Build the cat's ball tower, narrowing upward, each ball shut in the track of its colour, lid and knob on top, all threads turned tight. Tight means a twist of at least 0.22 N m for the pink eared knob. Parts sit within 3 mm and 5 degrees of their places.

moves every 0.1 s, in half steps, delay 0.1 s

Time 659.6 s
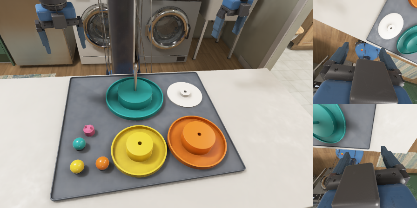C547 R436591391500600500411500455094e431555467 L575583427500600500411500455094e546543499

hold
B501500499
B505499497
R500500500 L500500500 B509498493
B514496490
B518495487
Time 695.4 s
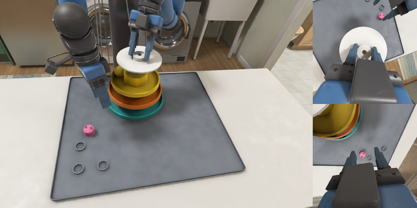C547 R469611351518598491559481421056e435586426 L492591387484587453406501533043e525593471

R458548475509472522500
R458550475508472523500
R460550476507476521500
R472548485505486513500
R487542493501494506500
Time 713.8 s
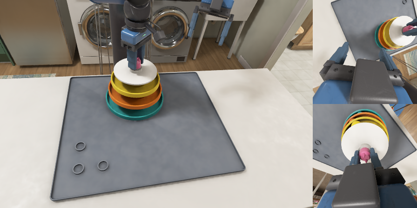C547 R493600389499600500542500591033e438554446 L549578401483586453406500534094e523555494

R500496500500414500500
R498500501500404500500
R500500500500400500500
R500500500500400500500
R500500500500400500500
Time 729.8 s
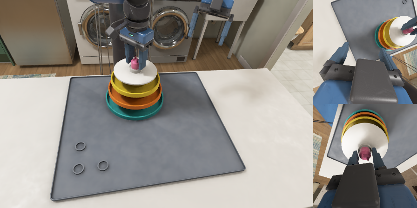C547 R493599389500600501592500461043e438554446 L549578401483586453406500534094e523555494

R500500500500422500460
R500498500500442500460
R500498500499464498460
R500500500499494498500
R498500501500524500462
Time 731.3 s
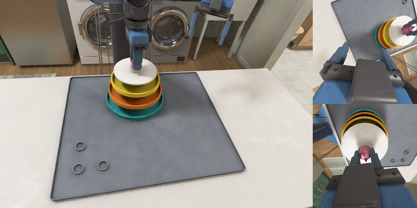C547 R493599389500600500510500401033e438554446 L549578401483586453406500534094e522555494

R500508500500604500500
R500508500500604500500
R500508500500604500500
R500508500500604500500
R500508500500606500500
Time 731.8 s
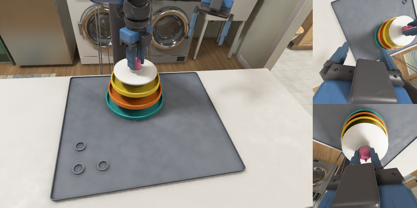C547 R493599389500600499422500437033e438554446 L549578401483586453406500534094e522555494

R500508500500604500500
R500508500500604500500
R500508500500604500500
R500508500500604500500
R500508500500602500500
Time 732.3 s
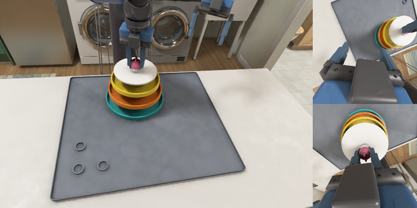C547 R493599389500600500405500531033e438554446 L549578401483586453406500534094e523555494

R500508500500594500500
R500508500500582500500
R500508500500562500500
R500508500500540500500
R500508500500522500500
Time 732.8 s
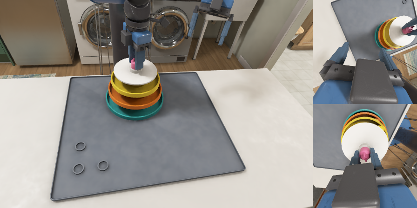C547 R493599389499600500451500587033e439554446 L549578401483586453406500534094e523555494

hold
hold
R498506501500522500500
R498506501500544500500
R498506501500550500500
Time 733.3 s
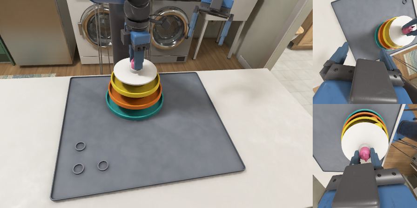C547 R493599389500600500466500594033e438554446 L549578401483586453406500534094e523555494

R498506501500548500500
R498506501500532500500
hold
hold
R498506501502524499500
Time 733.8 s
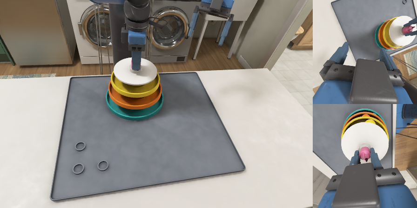C547 R493600389500600499492501600033e438554446 L549578401483586453406500534094e523555494

R498506501500546500500
R498506501501552502500
R498506501501550502500
R498506501500532500500
R498506501500514500500
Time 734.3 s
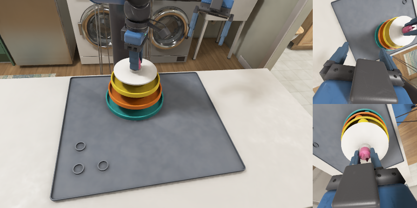C547 R493600389500600500528500596033e438554446 L549578401483586453406500534094e522555494

hold
hold
R498506501500504500523
hold
hold
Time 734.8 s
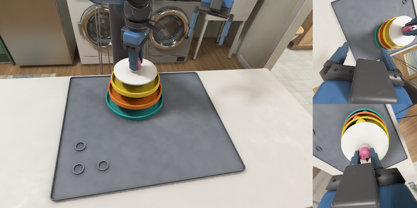C547 R493600389500600500530500595041e438554446 L549578401483586453406500534094e523555494

hold
hold
hold
R500488500
R498468501
R488452502495496496538
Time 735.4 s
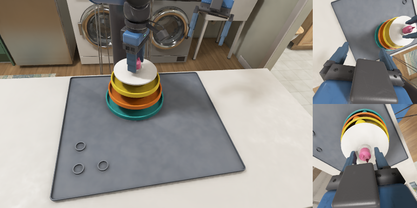C547 R493599389500600500531500595056e438554446 L549578401483586453406500534094e523555494

R467444506486490491500
R443454512483482489500
R422472518485476488500
R411498524493474495500
R406526527503472505500
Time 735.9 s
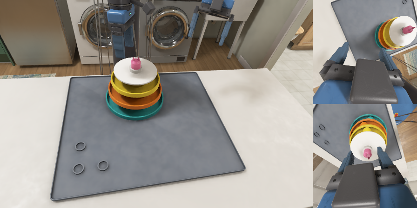C547 R479588392510599489517509598087e425556460 L549578401483586453406500534094e523555494

R406544527510470511500
R409550525512472514500
R423546522510476515500
R441534517508482511500
R464520512504490507500
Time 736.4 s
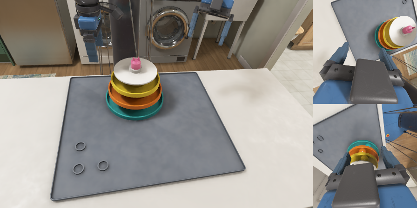C547 R455599399502600499491501600094e419556471 L549578401483586453406500534094e523555494

R485506506
hold
hold
hold
hold
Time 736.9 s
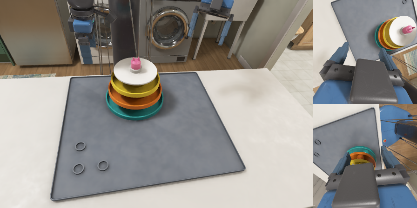C547 R452600400500600499489500599094e419556472 L549578401483586453406500534094e523555494

R500500500
hold
hold
hold
hold
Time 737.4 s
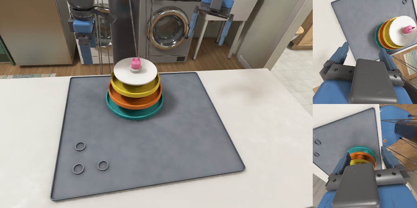C547 R452600400500600499489500599094e419556472 L549578401483586453406500534094e523555494

hold
hold
hold
hold
hold
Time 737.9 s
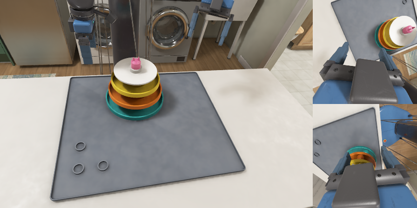C547 R452600400500600499489500599094e419556472 L549578401483586453406500534094e523555494

done
